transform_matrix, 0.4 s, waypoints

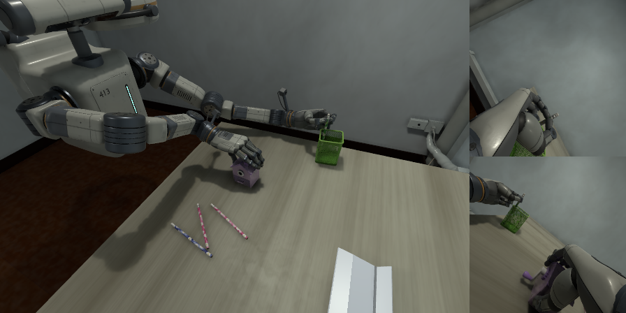R 503 81 52, 48 -1 -88, 88 2 48, 67, tips 15 4 124, 21 78 126, 4 93 126, -12 92 122, -27 96 107. L 701 281 135, 62 -75 25, -77 -64 -1, 0, tips 20 -37 106, 19 -53 108, 7 -45 63, -10 -43 56, -22 -42 51. Camera 733 -431 547, -37 68 -64, 90 44 -6
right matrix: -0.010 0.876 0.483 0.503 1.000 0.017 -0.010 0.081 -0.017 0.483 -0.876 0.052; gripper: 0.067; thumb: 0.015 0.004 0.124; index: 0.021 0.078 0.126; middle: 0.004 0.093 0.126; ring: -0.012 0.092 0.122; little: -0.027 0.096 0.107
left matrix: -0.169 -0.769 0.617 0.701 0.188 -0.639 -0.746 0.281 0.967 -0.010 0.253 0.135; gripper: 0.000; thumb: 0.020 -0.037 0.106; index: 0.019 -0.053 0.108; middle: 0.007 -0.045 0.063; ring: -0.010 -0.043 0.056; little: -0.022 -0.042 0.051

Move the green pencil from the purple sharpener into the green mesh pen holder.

right matrix: -0.010 0.876 0.483 0.504 1.000 0.017 -0.010 0.081 -0.017 0.483 -0.876 0.051; gripper: 0.052; thumb: 0.015 0.024 0.123; index: 0.021 0.078 0.125; middle: 0.005 0.081 0.125; ring: -0.012 0.088 0.122; little: -0.028 0.094 0.108
left matrix: -0.169 -0.769 0.617 0.702 0.188 -0.639 -0.746 0.281 0.967 -0.010 0.253 0.134; thumb: 0.020 -0.058 0.093; index: 0.025 -0.030 0.087; middle: 0.007 -0.046 0.063; ring: -0.011 -0.042 0.056; little: -0.021 -0.041 0.051
